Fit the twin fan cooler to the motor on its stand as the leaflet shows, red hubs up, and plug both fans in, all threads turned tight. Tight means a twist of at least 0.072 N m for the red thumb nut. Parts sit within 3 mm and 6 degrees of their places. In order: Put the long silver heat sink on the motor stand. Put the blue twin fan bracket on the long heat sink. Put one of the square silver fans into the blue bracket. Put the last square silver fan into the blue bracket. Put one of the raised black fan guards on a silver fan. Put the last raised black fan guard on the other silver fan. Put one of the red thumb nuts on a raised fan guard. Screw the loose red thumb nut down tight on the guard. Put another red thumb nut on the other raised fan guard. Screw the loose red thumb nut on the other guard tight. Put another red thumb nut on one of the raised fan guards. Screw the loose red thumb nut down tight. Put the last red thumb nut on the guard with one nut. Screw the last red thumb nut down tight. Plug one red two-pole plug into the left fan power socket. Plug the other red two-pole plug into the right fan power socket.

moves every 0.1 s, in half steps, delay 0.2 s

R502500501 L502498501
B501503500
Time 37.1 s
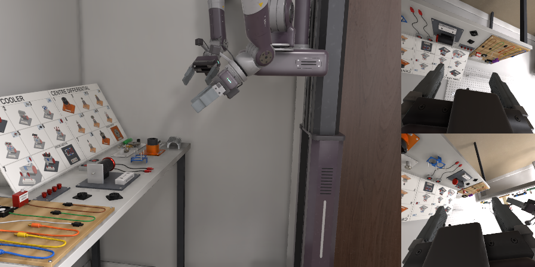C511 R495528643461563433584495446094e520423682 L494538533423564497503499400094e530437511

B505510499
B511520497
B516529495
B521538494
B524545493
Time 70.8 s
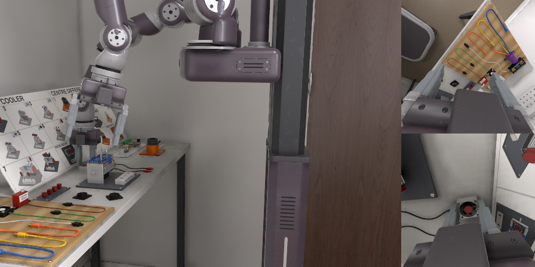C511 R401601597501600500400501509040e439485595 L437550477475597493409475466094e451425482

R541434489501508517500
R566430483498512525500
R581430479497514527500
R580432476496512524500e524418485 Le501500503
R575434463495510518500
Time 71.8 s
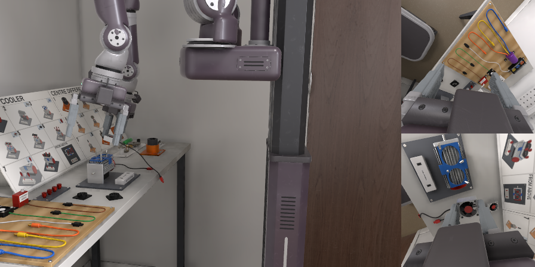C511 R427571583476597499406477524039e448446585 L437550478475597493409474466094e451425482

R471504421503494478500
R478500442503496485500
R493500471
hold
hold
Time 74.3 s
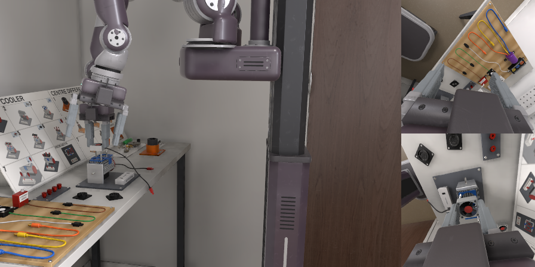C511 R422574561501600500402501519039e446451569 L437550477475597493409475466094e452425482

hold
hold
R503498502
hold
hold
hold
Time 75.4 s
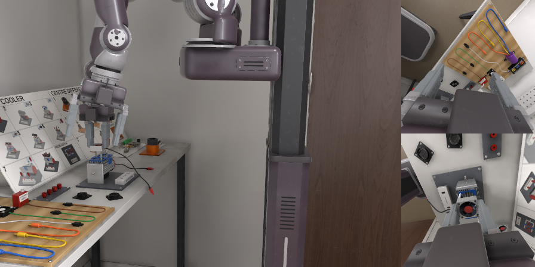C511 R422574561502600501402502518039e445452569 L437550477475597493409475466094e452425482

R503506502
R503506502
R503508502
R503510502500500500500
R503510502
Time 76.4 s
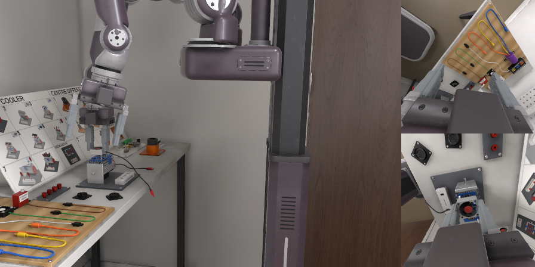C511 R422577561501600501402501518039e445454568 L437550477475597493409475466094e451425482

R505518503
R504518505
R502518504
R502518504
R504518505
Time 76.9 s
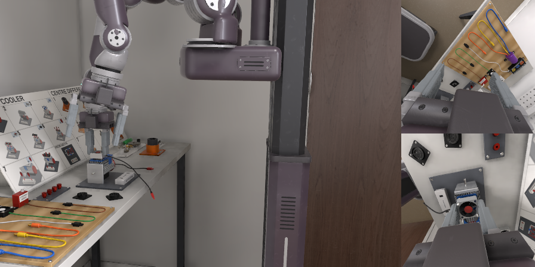C511 R422580561502600501402502519039e444457569 L437550477475597493409475466094e451425482

R504514505
hold
hold
hold
R505506503 L496498514498510499492
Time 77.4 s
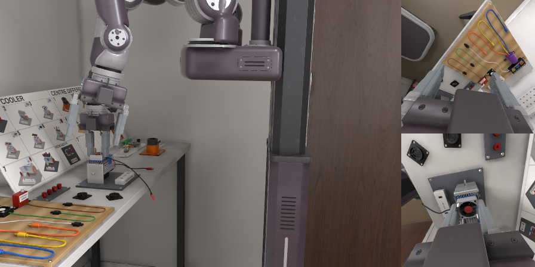C511 R422581561501600500402501519039e444459569 L437550477475597493409474466094e451425482

R505500503 L491498525497522498481
L487498534495532497500
R505500503500500500513 L486498539495536497489
L488498540497538498500
R502494504 L485498541496538499489
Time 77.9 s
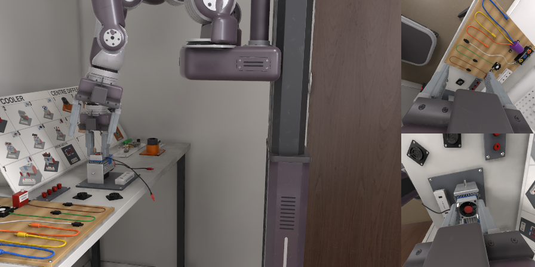C511 R422581561501600501402501519042e444458568 L434550483476597494404476484064e450425486

R499470504501500503500 L485498541496538499500
R496444509499500509504 L484498542496538499489
R488438533496502517500 L484498542494538501500
R477444561495504526500 L485498541494538501500
R468464582496506528500 L485498541496536502500
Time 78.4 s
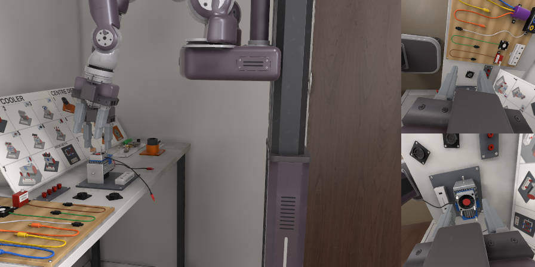C511 R421574563496600500402496519056e446452569 L430550494476597498405477520042e448425494

R467484591499510528500 L485498541496534502500
R465494601501512527500 L484500540495534504500
R462496609505512525500 L484502540495536504500
R466498614507512514500 L485510538495536504500
R470500612507510500500 L485520533495536504500
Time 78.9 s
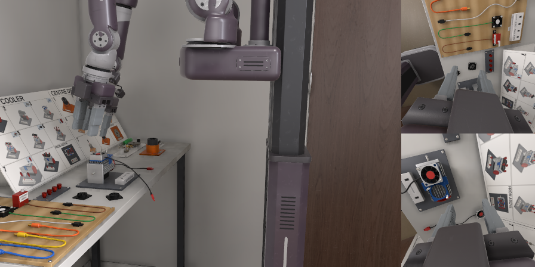C511 R412567585472596498407473527056e450445586 L425551504474597501417477551042e448426502

R477504586505508492500 L491520525496528502500
R488508547503504492500e502518525 L496512514497518501500e491510506
R498510525502500494500e490514515 L498506506499510502500e498504503
R501508520500500493500 L502508504499508502500
R500510519501500491500 L499508504499508502500
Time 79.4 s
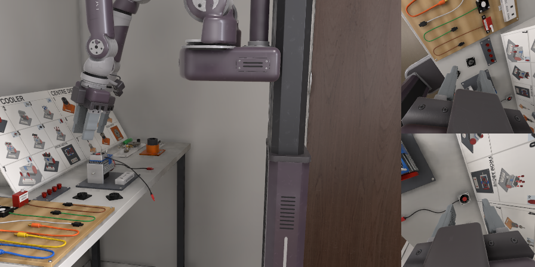C511 R405569606473596503409473531056e449449600 L422555511473596504433479571042e445430508

R494512520501500491500 L499508504498508499500
R497510519500500493500 L498506506498508499500
R503512517502500494500 L498506506498506499500
R503510517502500494500 L501508506498506499500
R503522517500498488500 L500512507497512501500
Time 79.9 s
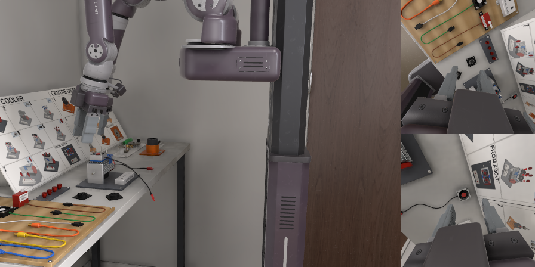C511 R404572611480598503407480531056e446452603 L421557513474596505439480577042e444432509

R501556517497492479500 L496528514494524498500
R502580516496490473500 L494542520493532496500
R504574512498490477500e467578514 L493552522493536493500
R503548509499494487500e463542512 L494552520491536492500
R505522503499498494500 L498554518492536490500
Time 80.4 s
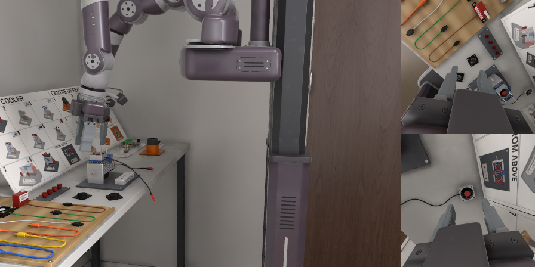C511 R405585615497600501403497526056e442466607 L420565517477597505455485588042e441439512

R503502499 L501552517493536488500
L499552516492536487500
L499552516492534487500
L498550518494532487500
L497546515495530485500
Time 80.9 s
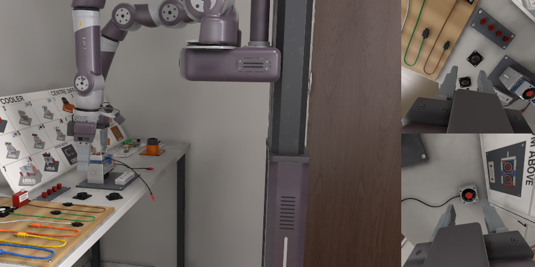C511 R405590616501600501403501524056e438471608 L418580522489599502486496599042e436453517

L498536511496524488500
L500522507497516493500
L501510503498508499500
hold
hold
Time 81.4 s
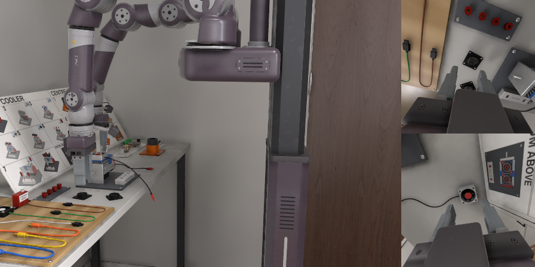C511 R405590616501600501403501524056e438471608 L417590525500600500508500600042e433465520

L502498501500500500500
hold
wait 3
R501498498
R499498497
hold
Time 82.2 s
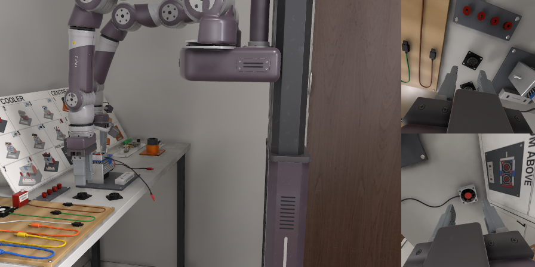C511 R405590616501600501403501524056e438471608 L417590525500600499508501600042e433465521

hold
R502522494500494500500
R501546491500490500494
R502550494
R502538497 L501498498
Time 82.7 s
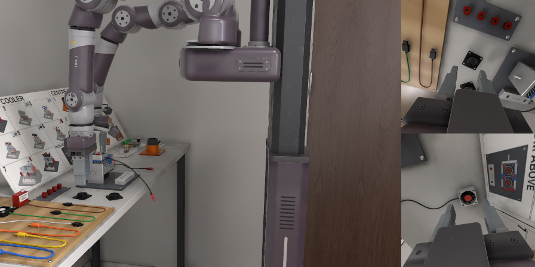C511 R404593615501600501402501521056e438473608 L417590525500600499508501600042e433465521

R501522498
hold
hold
R503496499500498500485
hold
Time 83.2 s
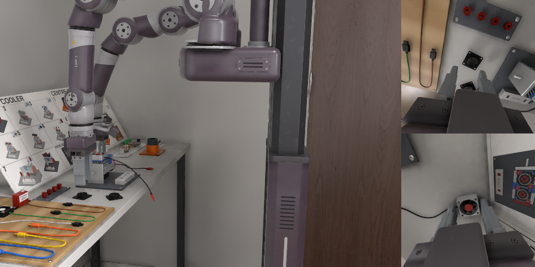C511 R404600615501600501402501520050e438483607 L417590525500600499508501600042e433465520

hold
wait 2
R501498498502500501494
hold
hold
R503498499
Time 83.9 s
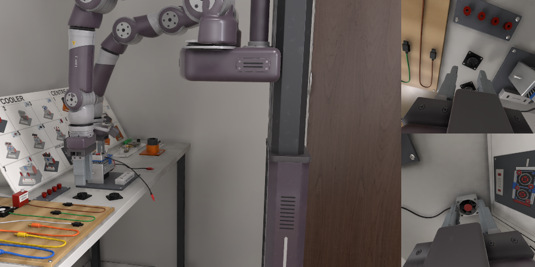C511 R404600615501600501402501519039e438482607 L417590525500600499508501600042e433465520

R503494499
R503472499501502503500
R501444498500504507500
R499418497501506517500
R501410496502510523500
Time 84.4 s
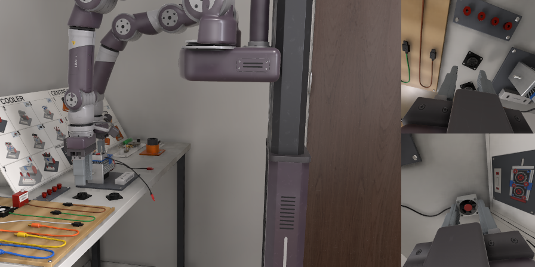C511 R404596615499600502402499520039e438479607 L417590525500600499508501600042e433465520

R502422494503510521500
R502444494502508516500
R499456494500506514500
R497458493502506516500
R504458483502504516500
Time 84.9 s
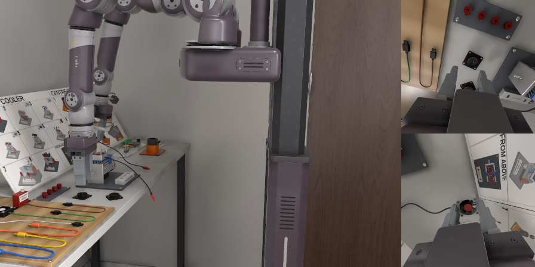C511 R404578613482598504406481527039e439457607 L417590525500600499508501600042e433465520

R513456470500504514500
R516456460497504515500
R525466444496500507500
R538484424494496491500
R546500408494494477500
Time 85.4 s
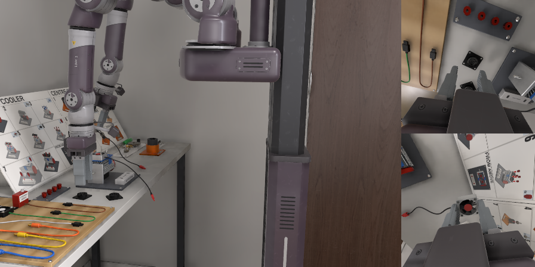C511 R406566607468595504410469531039e442445603 L417590525500600499508501600042e433465520

R550512401495492471500
R549516403496488469500
R548518405499488468500
R540514416503488473500
R529510440504490483500
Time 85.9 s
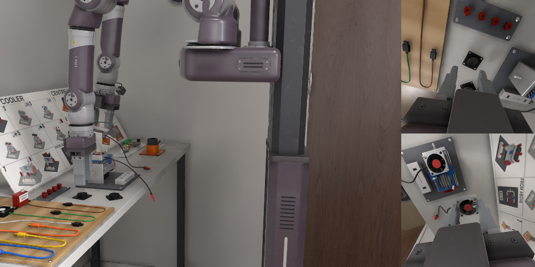C511 R419568583490599499404490525039e442443587 L417590525500600499508501600042e433465520

R521506464499494490500
R510502485
hold
hold
hold
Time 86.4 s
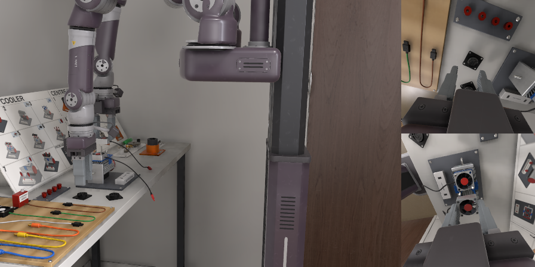C511 R424570572501600501402501519039e443445576 L417590525500600499508501600042e433465520

hold
hold
R504500501
hold
hold
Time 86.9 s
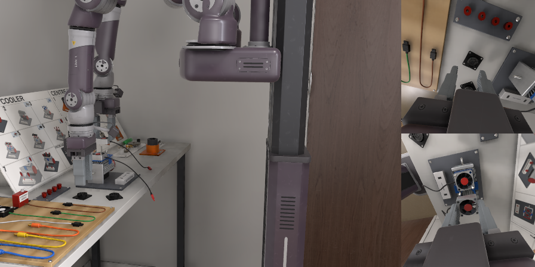C511 R424570572501600500402501519039e442445576 L417590525500600499508501600042e433465520

R502498501
hold
hold
R501502498501500498500
R501508498
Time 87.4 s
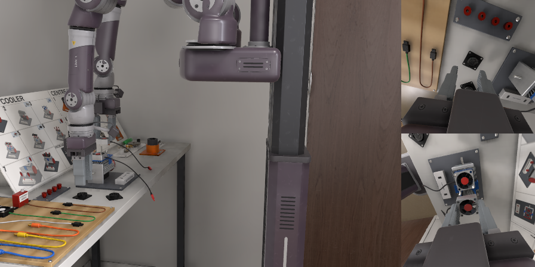C511 R424570572501600500402501519039e442445576 L417590525500600499508501600042e433465520

R501512498
R501512498
hold
hold
hold
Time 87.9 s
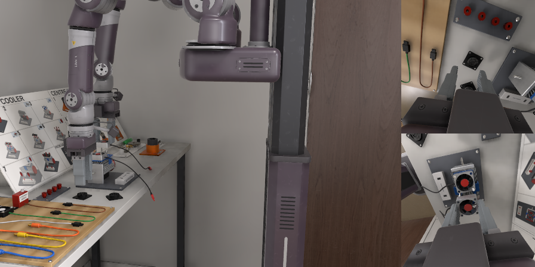C511 R424573572502600501402502519039e442448575 L417590525500600499508501600042e433465520

hold
hold
R502500501500500500490
R502502501
R502504501
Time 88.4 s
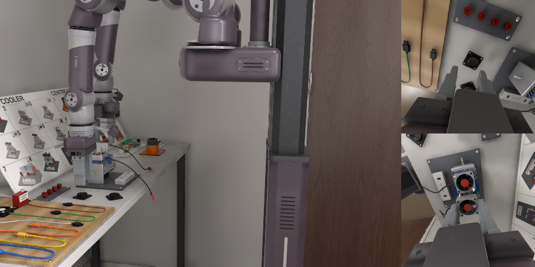C511 R424573572502600501402502519039e442448575 L417590525500600499508501600042e433465520

R502504501
R502504501
R503506499
R503506499
R503506499
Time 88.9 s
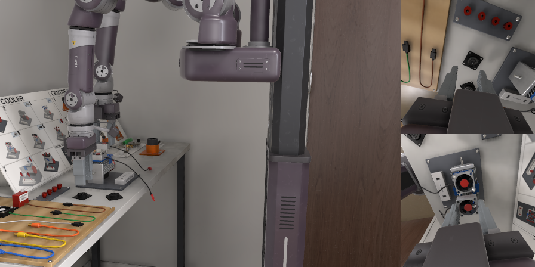C511 R424574572502600501402501519039e441449575 L417590525500600499508501600042e433465520

R503510499
R503512499
R503514499
R504516501
R504518501
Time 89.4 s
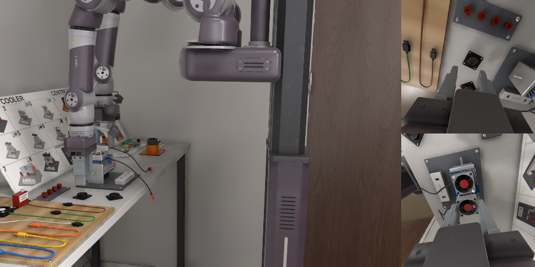C511 R424575572501600502402501519039e441450575 L418590525500600499508501600042e433465520

R504518501
R504518501
R503518499
R503518499
R504518501
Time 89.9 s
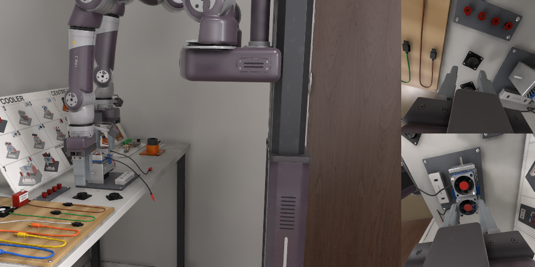C511 R424578572502600501402501519039e440453575 L417590525500600499508501600042e433465520

R504518501
R504518501
R503514499
hold
hold
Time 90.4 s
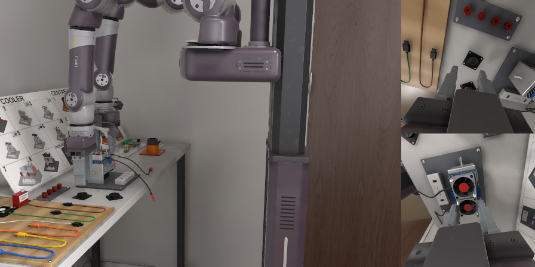C511 R424581572502600501402501519039e440455575 L418590525500600500508501600042e433465520

hold
R504506501 L492524509
R504500501 L485546516500500500495
L488550514
L496540507
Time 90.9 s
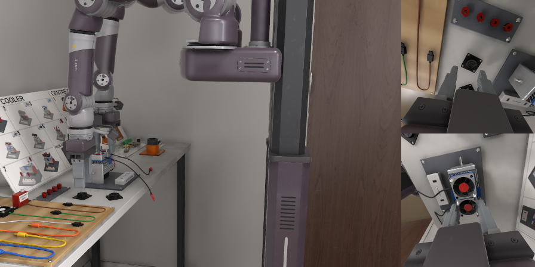C511 R424581572501600501402501519039e440455575 L416594526500600499508501600042e433468521

L501522503
hold
hold
R503500499500500500513 L503498499502500501485
hold
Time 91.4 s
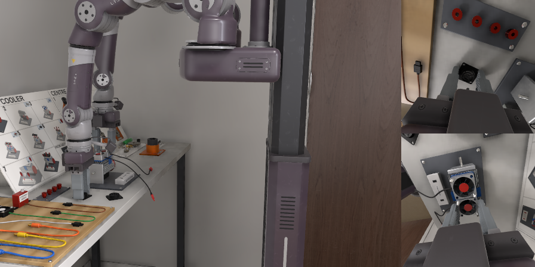C511 R424581572501600501402501519039e440455575 L415601528500600499508501600037e433477522

hold
R502498501
R502494501 L500498500500500500494
R502476501
R503458499
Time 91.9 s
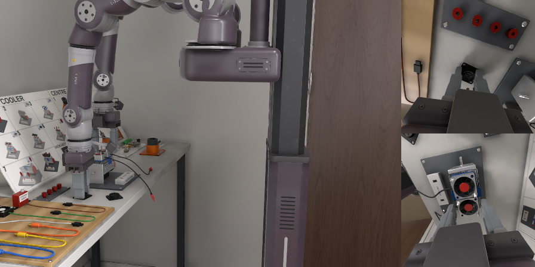C511 R424581572502600501402501519052e440455575 L415601528500600500508500600027e433477522

R503454499
R503462499
R500478500
hold
hold
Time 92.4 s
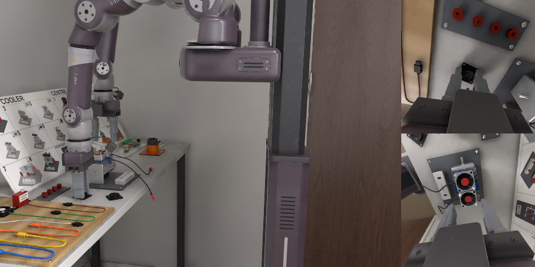C511 R424571572501600501402501519052e442447575 L415601528500600500508500600027e433477522

hold
R503498499
hold
hold
L502498501
hold
L502498501
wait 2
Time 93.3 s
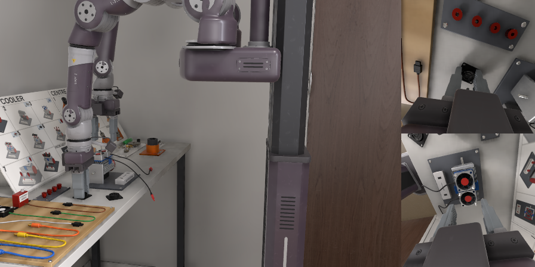C511 R424571572502600501402501519052e442446575 L415601528500600500508500600027e433477522

R507480512499506509500 L501474503501504503500
R511460524496510517500 L501452506503508507500
R514452526495512518500 L505454508502514508500
R516454527496512517500 L503466509502518508500
R516456527497510515500 L502472508502518508500
R517454533499514516500 L501470510503520509500
